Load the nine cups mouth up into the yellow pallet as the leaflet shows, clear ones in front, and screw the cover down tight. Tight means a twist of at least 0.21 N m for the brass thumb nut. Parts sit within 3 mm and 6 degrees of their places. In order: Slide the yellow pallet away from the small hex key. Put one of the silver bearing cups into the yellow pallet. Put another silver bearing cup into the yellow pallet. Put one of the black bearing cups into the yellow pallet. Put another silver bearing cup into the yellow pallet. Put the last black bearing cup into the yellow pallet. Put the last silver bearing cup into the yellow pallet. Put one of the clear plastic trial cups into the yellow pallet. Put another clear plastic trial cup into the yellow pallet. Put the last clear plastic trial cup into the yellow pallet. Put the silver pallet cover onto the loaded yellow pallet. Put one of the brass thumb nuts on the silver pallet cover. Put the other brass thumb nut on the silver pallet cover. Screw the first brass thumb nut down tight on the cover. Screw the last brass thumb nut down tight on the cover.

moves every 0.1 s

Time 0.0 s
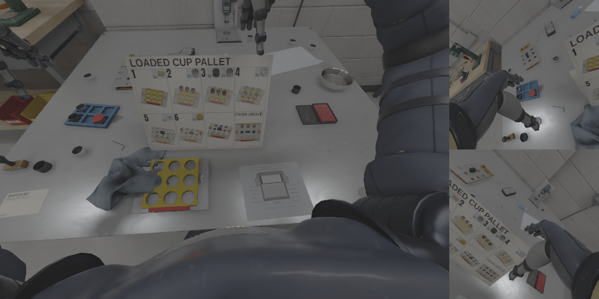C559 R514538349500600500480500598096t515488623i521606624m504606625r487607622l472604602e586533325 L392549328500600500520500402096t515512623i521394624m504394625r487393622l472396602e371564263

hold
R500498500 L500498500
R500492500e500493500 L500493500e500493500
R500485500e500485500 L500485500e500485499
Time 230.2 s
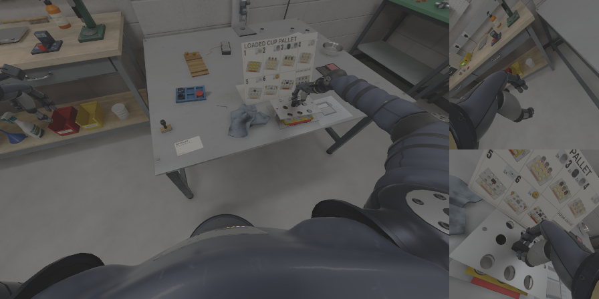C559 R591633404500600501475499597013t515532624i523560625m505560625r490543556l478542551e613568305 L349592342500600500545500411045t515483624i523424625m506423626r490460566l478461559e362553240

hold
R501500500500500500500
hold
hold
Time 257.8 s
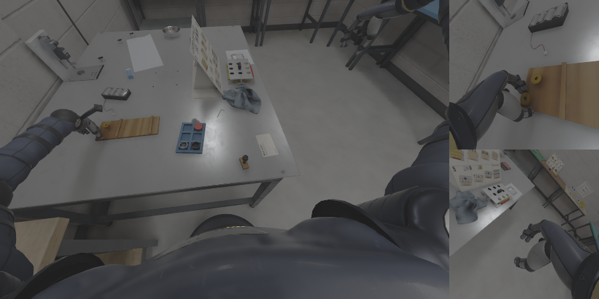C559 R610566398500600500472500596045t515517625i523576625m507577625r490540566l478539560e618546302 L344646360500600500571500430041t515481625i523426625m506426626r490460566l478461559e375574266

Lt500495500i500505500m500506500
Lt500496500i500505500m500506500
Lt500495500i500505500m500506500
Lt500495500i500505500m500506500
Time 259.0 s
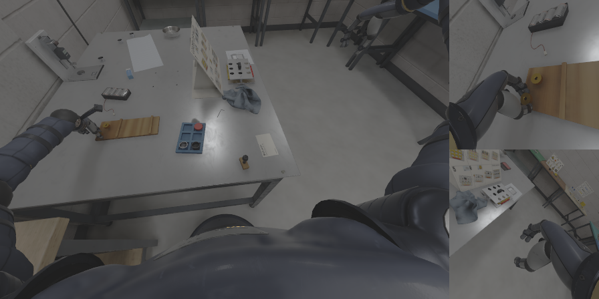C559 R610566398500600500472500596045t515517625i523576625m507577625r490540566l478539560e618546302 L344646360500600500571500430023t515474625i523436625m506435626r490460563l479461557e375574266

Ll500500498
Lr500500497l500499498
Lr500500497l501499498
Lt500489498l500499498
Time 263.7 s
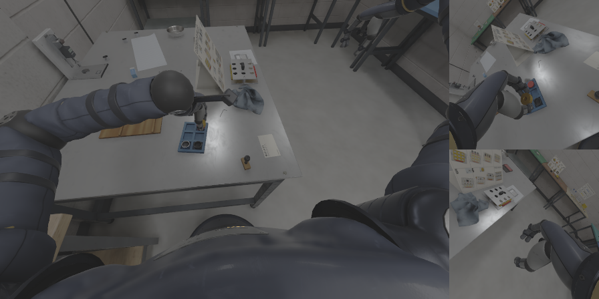C559 R610566398500600500472500596045t515517625i523576625m507577625r490540566l478539560e619546301 L479592333500600500502500400023t515474625i524436625m506436625r490457556l478458551e401561298

R497499500 L498500499 B498500533
B498500540
B498500547
R499500500 L499499500 B498500554
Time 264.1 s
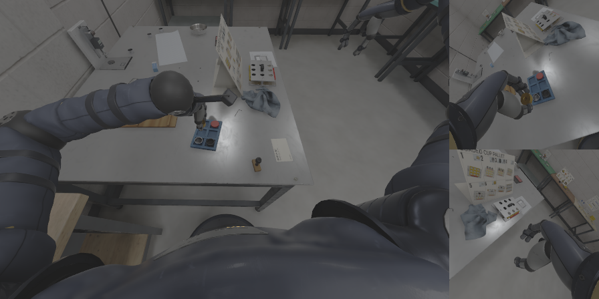C559 R610566398500600500472500596045t515517625i523576625m507577625r490540566l478539560e618546302 L479592332500600500502500400023t515474625i524436625m506436625r490457556l478458551e401561297

R499500501 B497500560
B496500566
B496500571
R499499499 B497500575
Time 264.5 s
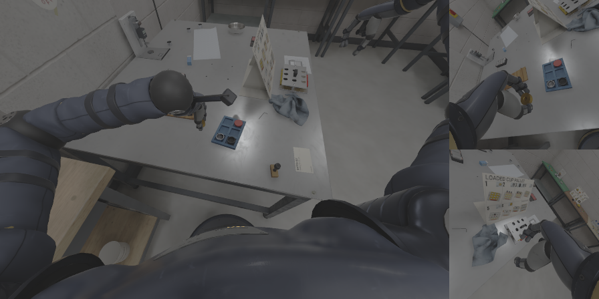C559 R609566398500600500472500596045t515517625i523576625m507577625r490540566l478539560e620546299 L479592333500600500502500400023t515474625i524436625m506436625r490457556l478458551e403561300

L499500499 B497500578
B496500581
B496500583
B496500584
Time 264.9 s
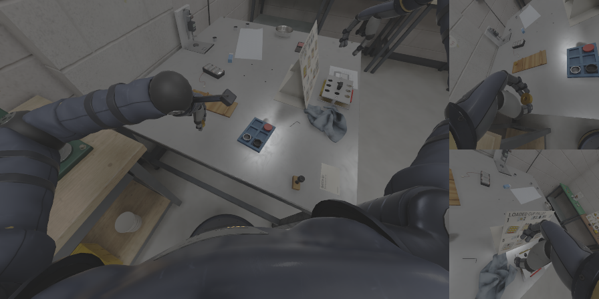C559 R609566398500600500472500596045t515517625i523576625m507577625r490540566l478539560e620546299 L479592332500600500502500400023t515474625i524436625m506436625r490457556l478458551e403561300

R499499499 B496500585
B496500584
B496500582
B496500580
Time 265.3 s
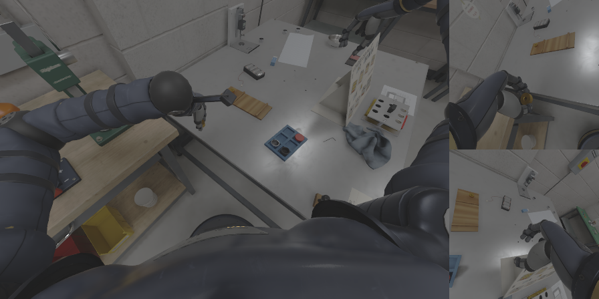C559 R609566398500600500472500596045t515517625i523576625m507577625r490540566l478539560e620546299 L479592332500600500502500400023t515474625i524436625m506436625r490457556l478458551e403561300

B496500577
R501499499 B496500572
B496500567
B497500562
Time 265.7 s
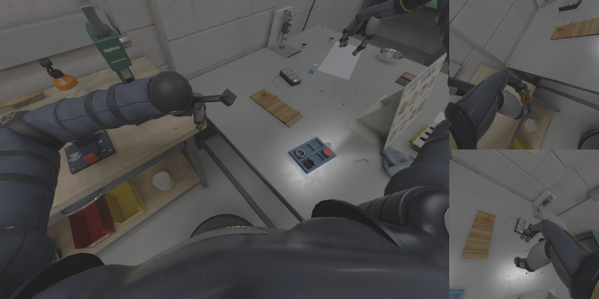C559 R609566398500600500472500596045t515517625i523576625m507577625r490540566l478539560e620546300 L479592332500600500502500400023t515474625i524436625m506436625r490457556l478458551e402561299

B498500557
B498500550
L501499500 B498500542
R501500499 B498500534
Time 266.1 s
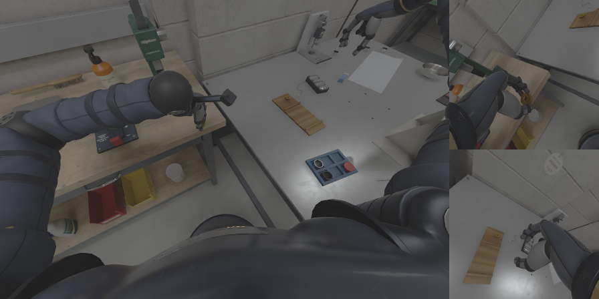C559 R609566398500600500472500596045t515517625i523576625m507577625r490540566l478539560e619546301 L479592332501600500502500400023t515474625i524436625m506436625r490457556l478458551e402561298

R502500498 B498500527
L501500500 B499500519
B500500510
R502500500 B503500507
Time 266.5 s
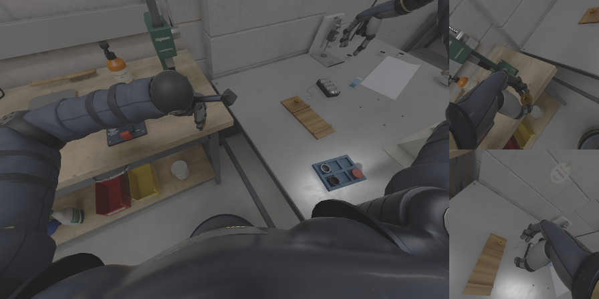C559 R610566398500600500472500596045t515517625i523576625m507577625r490540566l478539560e618546302 L479592333500600500502500400023t515474625i524436625m506436625r490457556l478458551e401561297

R502500500 B512500517
R499500501 B525501534
B534501546
L495503505499500500500 B534501545
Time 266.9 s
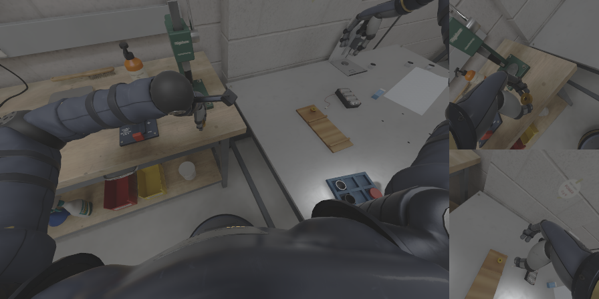C559 R610566398500600500472500596045t515517625i523576625m507577625r490540566l478539560e620546298 L479592332500600500502500400023t515474625i524436625m506436625r490457556l478458551e403561297

B525501533
B512500516
R506495490 L505495492
hold
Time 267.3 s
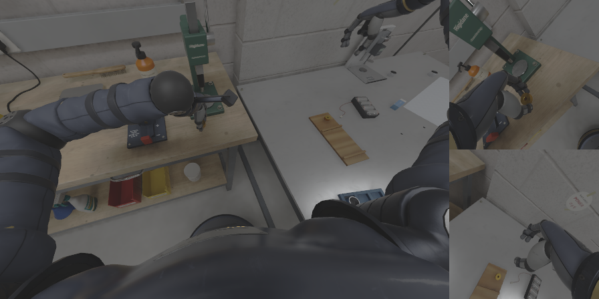C559 R610566397500600500472500596045t515517625i523576625m507577625r490540566l478539560e619546301 L480592332500600499502499400023t515474625i524436625m506436625r490457556l478458551e401561296

L502497495
hold
R495504507
hold
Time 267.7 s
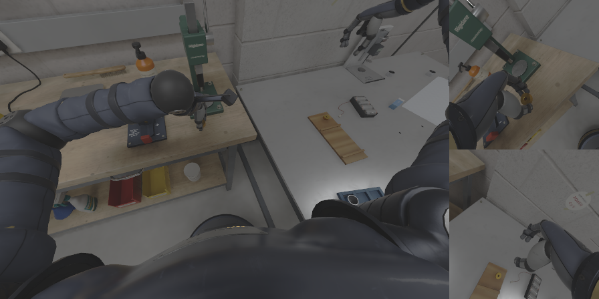C559 R610566398500600500472500596045t515517625i523576625m507577625r490540566l478539560e619546301 L479592332500600499502499400023t515474625i524436625m506436625r490457556l478458551e402561296

hold
hold
hold
R500507501500502500500
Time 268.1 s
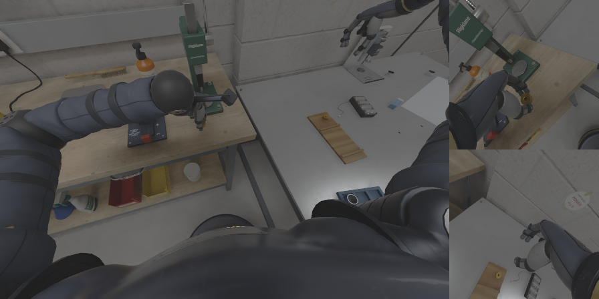C559 R610566398500600500473500596045t515517625i523576625m507577625r490540566l478539560e618546302 L479592333500600500502500400023t515474625i524436625m506436625r490457556l478458551e401561297

R503515499500504500500
R510526496500507500500
R514536494500510500500
R517545494500513500500
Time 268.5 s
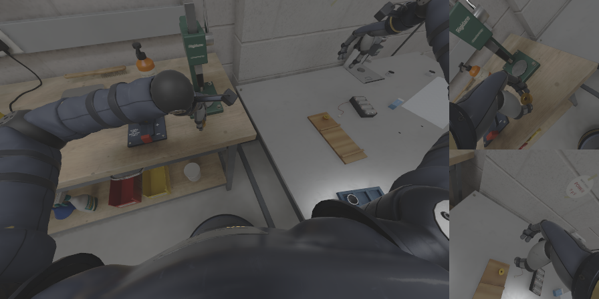C559 R614578396500600500485500599045t515517625i523576625m507577625r490540566l478539560e621550297 L479592333500600500502500400023t515474625i524436625m506436625r490457556l478458551e401561297

R518549495500515500500
R518550495500515500500
R518550495500515500500
R517550495500515500500
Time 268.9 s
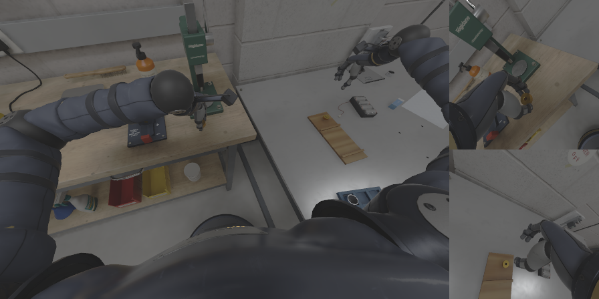C559 R622600394500600500507500600045t515517625i523576625m507577625r490540566l478539560e625555291 L479592333500600500502500400023t515474625i524436625m506436625r490457556l478458551e401561297

R517550495500514500500
R517550495501514500500
R516550495501513500500e499508501
R514548496500511500500e497507502
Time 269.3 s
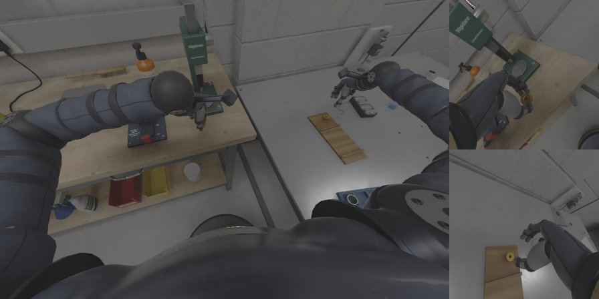C559 R628619392500600500525500597045t515517625i523576625m507577625r490540566l478539560e625559289 L479592332500600500502500400023t515474625i524436625m506436625r490457556l478458551e401561297

R511543497500509500500e495511505
R506531498500506500500e496510503
R503520498500503499500
R502509499
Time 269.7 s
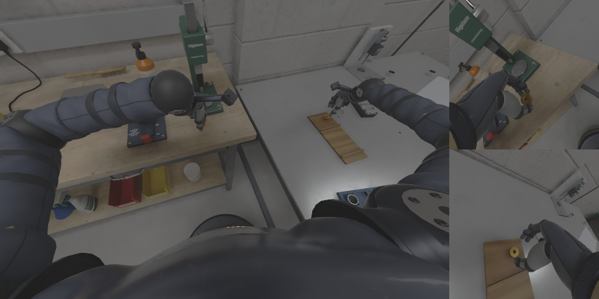C559 R632634391500600500534500594045t515517625i523576625m507577625r490540566l478539560e624562291 L479592332500600500502500400023t515474625i524436625m506436625r490457556l478458551e401561297

hold
hold
R500506500
R500513499
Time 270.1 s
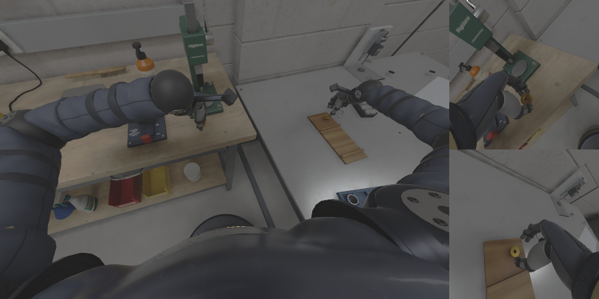C559 R632636392500600500534500594045t515517625i523576625m507577625r490540566l478539560e624563292 L479592333500600500502500400023t515474625i524436625m506436625r490457556l478458551e401561297

R500519499
R501521499
R500520499
R500516499
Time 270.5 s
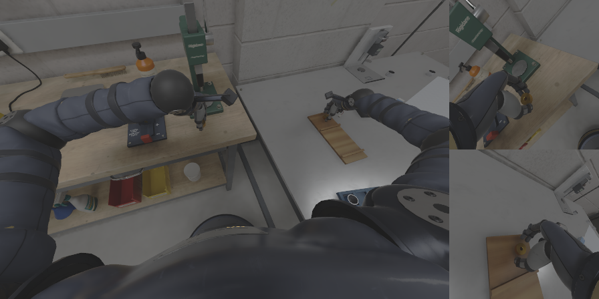C559 R632644391500600500534500594045t515517625i523576625m507577625r490540566l478539560e622566293 L479592332500600500502500400023t515474625i524436625m506436625r490457556l478458551e401561297

R500508500
hold
Lt500487497m500507497
Rt500506500i500496500m500496500
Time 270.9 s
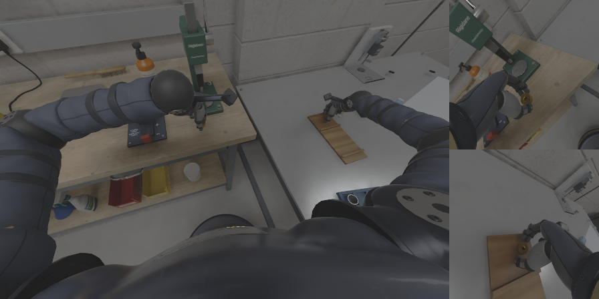C559 R632645391500600500534500594045t515517625i523576625m507577625r490540566l478539560e621567294 L479592332500600500502500400023t515474625i524436625m506436625r490457556l478458551e401561297

Ri500495500m500495500
Rt500506500i500495500m500495500
R500500499t500505500i500495500m500495500
Rt500504500i500495500m500495500
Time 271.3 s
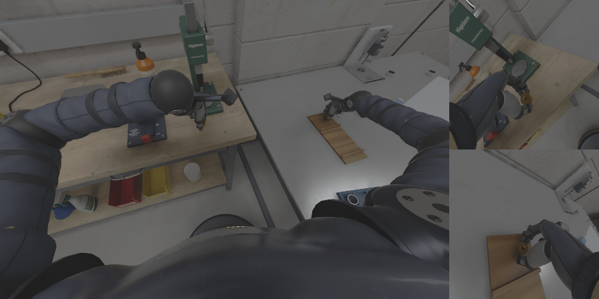C559 R632646391500600500534500594030t515524625i523569625m507570625r490540566l478539560e621567294 L479592332500600500502500400023t515474625i524436625m506436625r490457556l478458551e401561297

Rt500504500i500495500m500495500
Rt500505500i500495500m500495500
Rt500505500i500495500m500499500
R500500500t500502499i500499499m500499499
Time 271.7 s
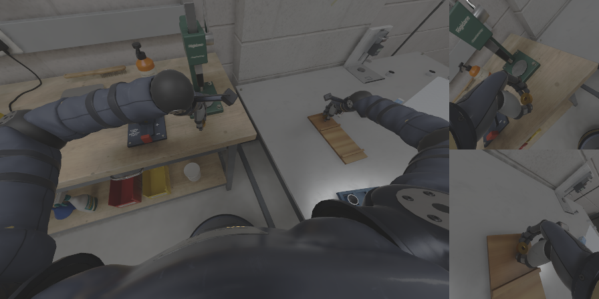C559 R632645391501600500534500594025t515527625i524565626m507567626r490540566l478539560e621567294 L479592332500600500502500400023t515474625i524436625m506436625r490457556l478458551e401561297

Rt500506498i500498499m500496498r500500499l501500499
Rt501510497i499496499m499494498r500500497l501500497
Rt501509498i499497499m499495499
Rr500500497l501500497
Ri500497499m500496499r500500497l501501497
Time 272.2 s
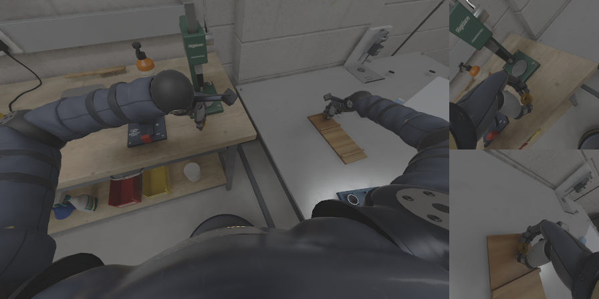C559 R632646391500600500534500594024t515528624i523565625m506567625r490540563l479539557e621567294 L479592332500600500502500400023t515474625i524436625m506436625r490457556l478458551e401561297

Rt500508498
Rr500500497l500500498
Rl500500498
R500498500i499496499r500501497
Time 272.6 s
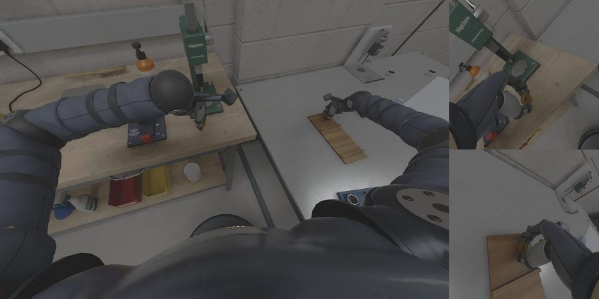C559 R632646391501600500534500594023t515528624i524565625m506567625r490540560l479539554e621567294 L479592332500600500502500400023t515474625i524436625m506436625r490457556l478458551e401561297

R500493500
R499484500m500495498r500501498l500501499
R498470500500499500500r500501498l500501499
R497459500500497500500l500501499
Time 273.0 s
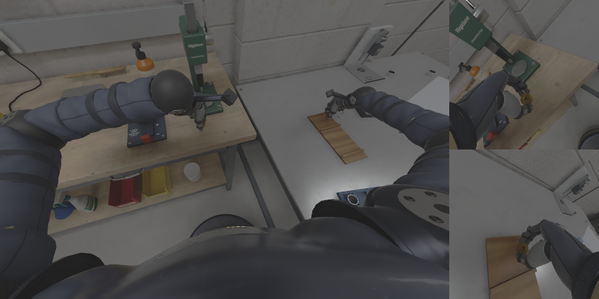C559 R632639391501600500533500594023t515527624i523565625m506566625r490541557l478540552e623565292 L479592332500600500502500400023t515474625i524436625m506436625r490457556l478458551e401561297

R490455501500491501500t500510498i500496499r500501499l500501499
R484457502500486500500t500511497i500495499m500494498r500501499
R480462503500483500500
R479469503500481500500
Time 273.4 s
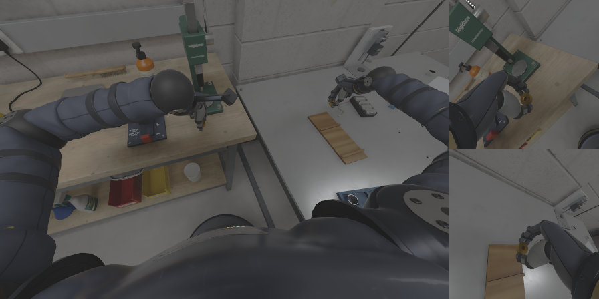C559 R627623392501600501519499598023t515528624i524565625m506566625r490542556l478541551e626559289 L479592333500600500502500400023t515474625i524436625m506436625r490457556l478458551e401561297

R479473503500481500500
R479475503500482501500
R479476502499482501500
R480477502499481500500
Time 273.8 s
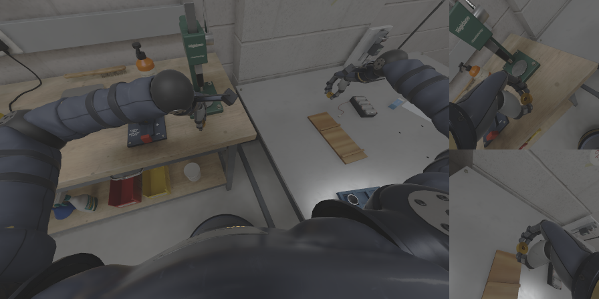C559 R617610393500600500488500599023t515528624i524565625m506566625r490542556l478541551e625557290 L479592332500600500502500400023t515474625i524436625m506436625r490457556l478458551e401561297

R480478503500481500500
R479477503500482500500e495495509
R479477502500482500500
R480477502500482500500
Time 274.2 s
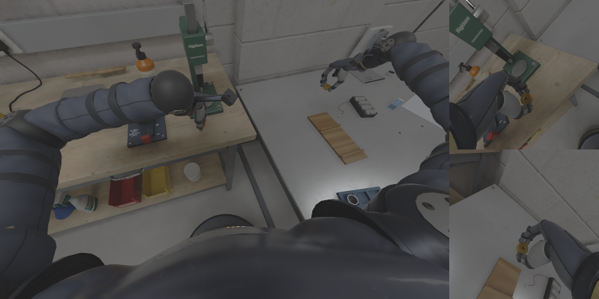C559 R608601394500600500462500592023t515528624i524565625m506566625r490542556l478541551e623556294 L479592332500600500502500400023t515474625i524436625m506436625r490457556l478458551e401561297

R480479503500483500500
R482481503500484500500
R487485502500488500500
R492490500500493501500
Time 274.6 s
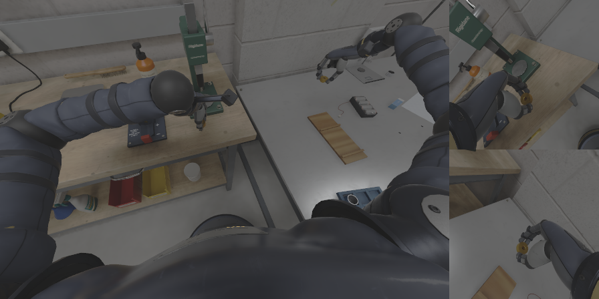C559 R601593395500600500442500581023t515528624i524565625m506566625r490542556l478541551e620555299 L479592332500600500502500400023t515474625i524436625m506436625r490457556l478458551e401561297

R496495500
R499499500500499500500 Lt502487497m500508497
R500500500
hold
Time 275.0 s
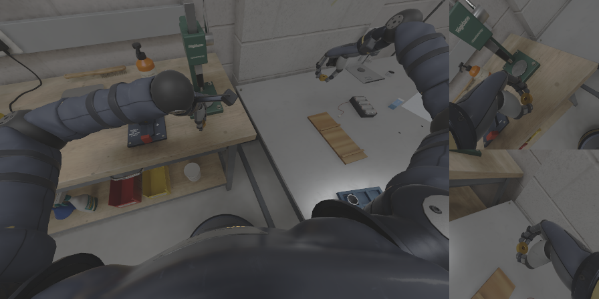C559 R600592395500600500439500579023t515528624i524565625m506566625r490542556l478541551e619555300 L479592332500600500502500400023t516474625i524436625m506436625r490457556l478458551e401561297

B499500500
Rt502511498i499495499 B492500496
B478500489
B463501480
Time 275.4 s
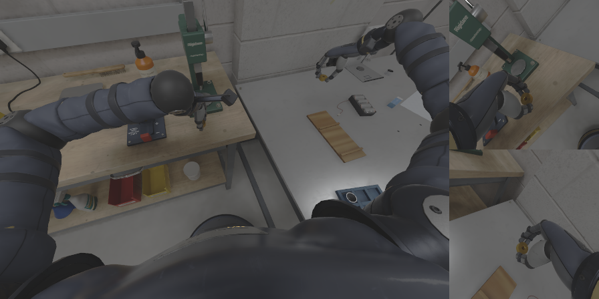C559 R600593395500600500439500579023t515528624i524565625m506566625r490543556l478541551e620555298 L479592332500600499502499400023t516474625i524436625m507436625r490457556l478458551e402561295

B451501473
R504495492 B444502470
B442502470
B445502473
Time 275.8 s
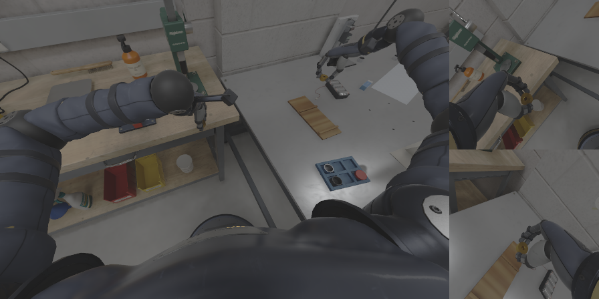C559 R600591395500600501439499580023t516528625i524565625m506566625r490542556l478541551e619555301 L479592333500600500502500400023t516474625i524436625m507436625r490457556l478458551e401561298

B453501479
L499501502 B466501484
R498501502 Lt500487496 B481501491
L499501503 B493501498
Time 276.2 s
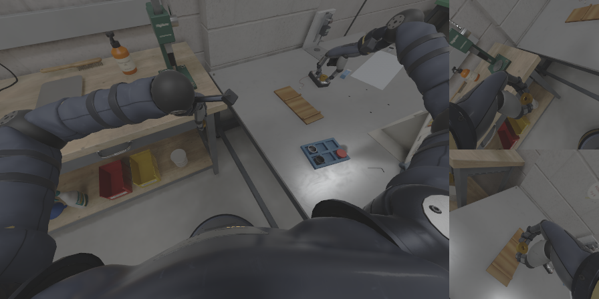C559 R600591396500600501439499580023t516528625i524565625m506566625r490542556l478541551e619555301 L479591333500600500502500400023t516474625i524436625m507436625r490457556l478458551e401561299

B497500506
R498501503t500511497 B494500511
B489500515
B485500519
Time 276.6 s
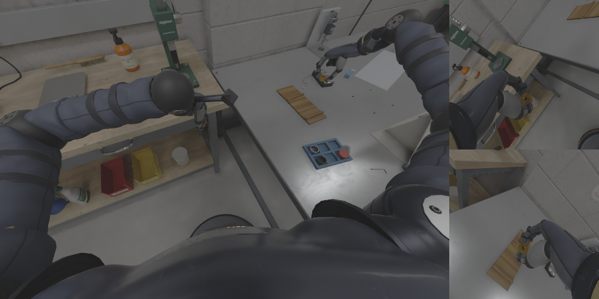C559 R600592395500600500439500579023t515528624i524565625m506566625r490542556l478541551e619555299 L479592332500600499502499400023t516474624i524436625m507436625r490457556l478458551e401561296

B481500523
R499500500 L499500500 B477500528
R498500501 B474500533
B471499538
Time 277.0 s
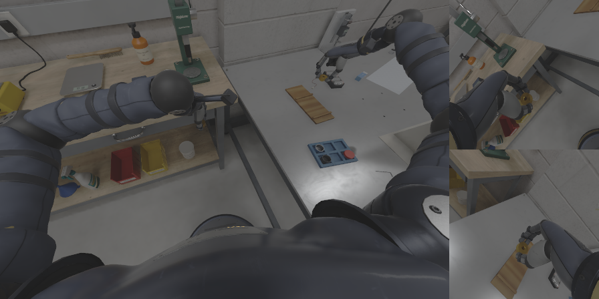C559 R600592395500600500439500579023t515528624i524565625m506566625r490542556l478541551e619555299 L479592332500600499502499400023t516474624i524436625m507436625r490457556l478458551e401561297

B467499542
B463499545
B460499548
L500499499 B457498553
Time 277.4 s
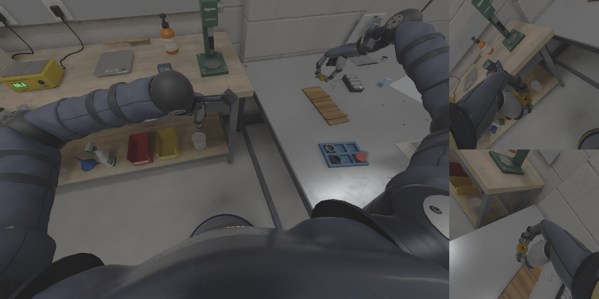C559 R600592395500600500439500579023t515528624i524565625m506566625r490542556l478541551e619555300 L479592332500600500502500400023t516474624i524436625m507436625r490457556l478458551e401561297

R499499500 B454498557
B451497560
B448497563
B445497566
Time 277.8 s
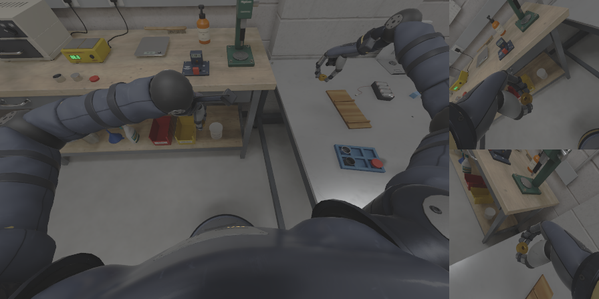C559 R600592395500600500439500579023t515528624i524565625m506566625r490542556l478541551e618555300 L479592332500600500502500400023t516474624i524436625m507436625r490457556l478458551e400561291

B443496569
B441496573
R499500500 L499500499 B438496574
B436495576
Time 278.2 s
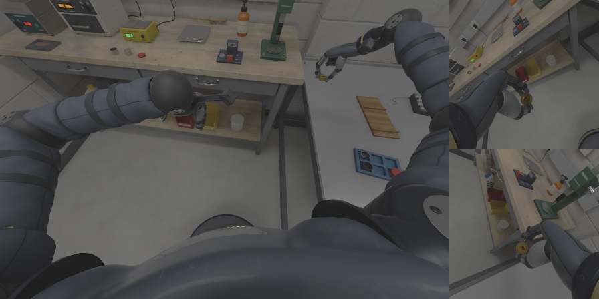C559 R599592396500600500439500579023t515528624i524565625m506566625r490542556l478541551e618555300 L479592332500600500502500400023t516474624i524436625m507436625r490457556l478458551e400561291

B435495580
B433495580
B432495581
B430494584
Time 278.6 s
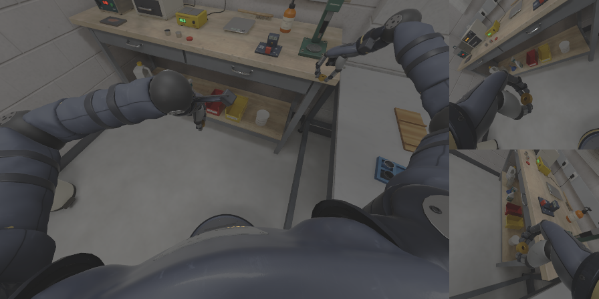C559 R600592396500600500439500579023t515528624i524565625m506566625r490542556l478541551e619555300 L479592332500600500502500400023t516474624i524436625m507436625r490457556l478458551e401561297

B429494586
B429494585
B429494586
B428494586
